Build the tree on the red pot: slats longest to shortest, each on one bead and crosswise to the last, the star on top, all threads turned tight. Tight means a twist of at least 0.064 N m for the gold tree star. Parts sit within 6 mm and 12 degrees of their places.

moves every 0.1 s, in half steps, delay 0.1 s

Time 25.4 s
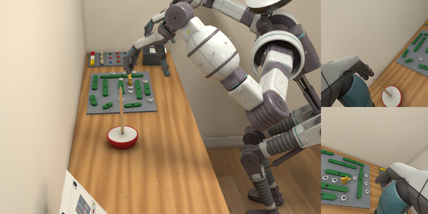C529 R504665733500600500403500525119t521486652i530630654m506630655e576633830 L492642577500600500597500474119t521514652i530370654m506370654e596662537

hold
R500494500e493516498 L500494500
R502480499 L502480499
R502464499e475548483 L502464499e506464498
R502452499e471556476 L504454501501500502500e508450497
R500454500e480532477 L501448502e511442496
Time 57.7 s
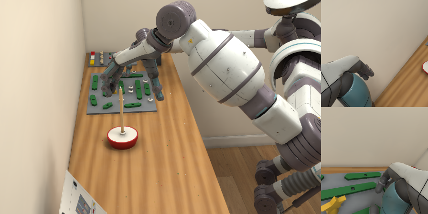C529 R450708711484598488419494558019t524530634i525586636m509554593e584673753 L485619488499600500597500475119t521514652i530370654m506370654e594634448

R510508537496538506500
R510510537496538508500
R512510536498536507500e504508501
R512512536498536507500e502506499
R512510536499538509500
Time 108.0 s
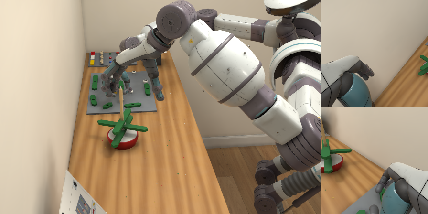C529 R455711658521593469420498440019t525531633i525586635m509554593e564650739 L486619488499600500597501475119t521514652i530370654m506370654e594634448

R486526560501478497500e485524474
R492514532e488504483
R497504510504496499500
hold
hold
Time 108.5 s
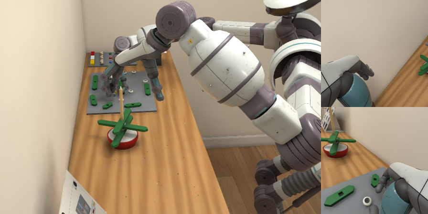C529 R453716669526593473429499429019t525531633i525586635m509554593e562653735 L485619488500600500597500475119t521514652i530370654m506370654e594634448

R508512487t499501500i500499500
R514524472501500502500t499504500i500496500
R516530473t500505500
R513524483t500504500i500495500
R508516493i500495500
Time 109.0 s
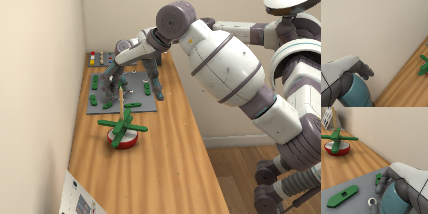C529 R455719665526593474429500429015t524534633i526583635m509554593e562655736 L485619488500600500597500475119t521514652i530370654m506370654e594634448

Rt500501500
Rt500502500i501495500
Rt500502500i501495500
Rt500503500
Rt500499500i499500500
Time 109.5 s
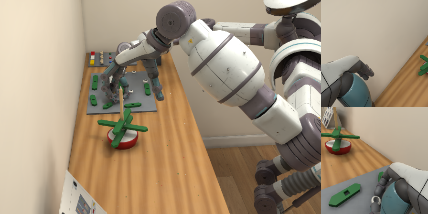C529 R456721664526593474429500429008t524537633i527576635m509554593e563656736 L485619488499600500597500475119t521514652i530370654m506370654e594634448

Rt500501499i500498499m500500499
R499498498t501503498i501496498m500500496
R501478496t500502499i500497499
R500452487t501505499i501496499m500500496
R502432463500496500500t500505498i500495498m500500496e492462494
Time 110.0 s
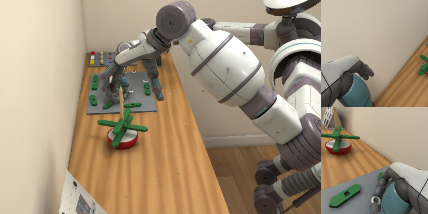C529 R456720663526593474429500429008t524537633i527575635m509554590e563655736 L485619488500600500597500475119t521514652i530370654m506370654e594634448

R503426435500494500500t500506498i501494498m500500496e481456481
R504426418500492500500t500507497m500500496e476456472
R503428416500492500500e477460470
R505426416500492500500t501506498m500500496e476462466
R506426418500492500500t501504499i501496498m500500496e471462459
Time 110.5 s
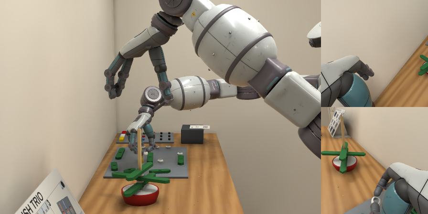C509 R481615716523593471423499437008t524537633i526575636m509554584e594558784 L485533554500600500592500461119t521514652i530370654m506370654e587547498

R491426417500492500500t501503499m500501498e465462459
R491428417499492498500m500500501e469462458
R493428416499492498500m500500502e467462454
R492426414498492501500m500500502e465464450
R492428414498490501500e464464444
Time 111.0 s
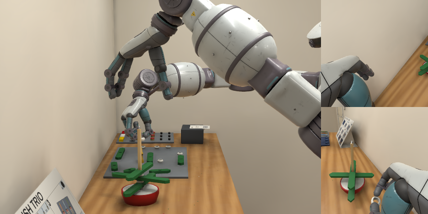C509 R479595694526593473428500431008t524537634i527575636m509555582e585548773 L485533555500600500592500461119t521514652i530370654m506370654e587547498

R492430414500492500500e468464442
R492438410500492500500e467464436
R492440407500492500500
R491448404500492500500
R491460404500492500500
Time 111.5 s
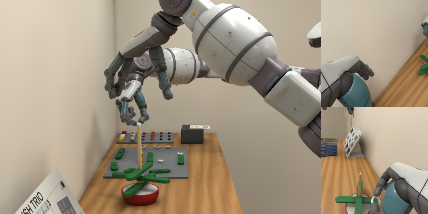C509 R476575667528593475434500425008t524537634i527575636m509555583e574537752 L485533554500600500592500461119t521514652i530370654m506370654e587547498

R492478419500494500500e475482434
R494492440500496500500
R498498470t500504499m500500501
hold
hold
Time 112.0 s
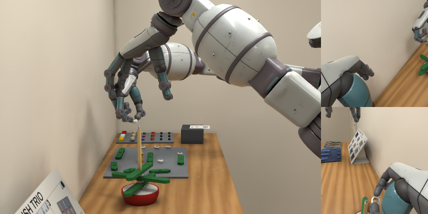C509 R475571651530593477438500422008t524537634i527575636m509555583e570535741 L485533554500600500592500461119t521514652i530370654m506370654e587547498

Rm500500499
R501502497
R513504486
R526508480
R523516484
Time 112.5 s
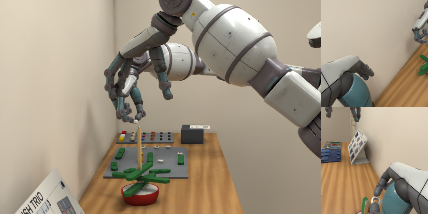C509 R476572650529593477437500422008t524537634i527575636m509555583e570535742 L485533554499600500592500461119t521514652i530370654m506370654e587547498

R512522494
R504524495t501504498
R499526498
R500540500e500512504
R500560500m500500499
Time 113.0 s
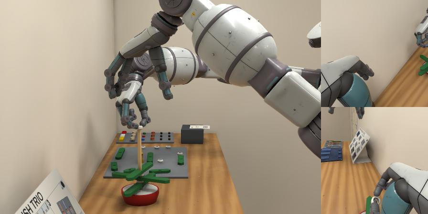C509 R479577648529593476437500422008t525537633i527575635m509555583e571538745 L485533555499600500592500461119t521514652i530370654m506370654e587547498

R500588500i500496499
R499606498t499505499i500496499m500500498
R498600501500500500500t499503499i500497499m500501498e498552505
R501590502t500504499i501497499m500501498e499542503
R503552501m500501498
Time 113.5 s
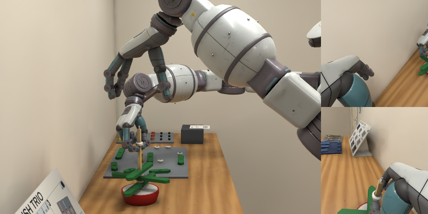C509 R479599648530593477437500422001t524541632i527571634m509555581e570549746 L485533555500600500592500461119t521514652i530370654m506370654e586548498

Ri500497499
R500500500m500500499
Rt500503500i500495499
R500508500
R500518500498500501500
